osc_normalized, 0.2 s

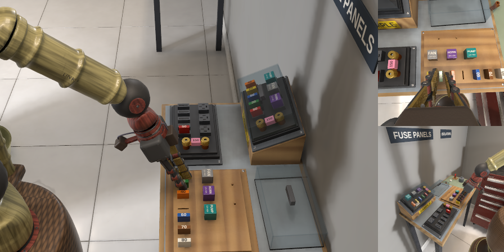R 448 156 29, 37 4 -93, 13 -99 1, 19. Camera 548 -599 906, -8 73 -68, 99 10 0

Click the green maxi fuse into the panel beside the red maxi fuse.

[0.000, 0.000, 0.000, 0.000, 0.000, 0.000, 1.00]
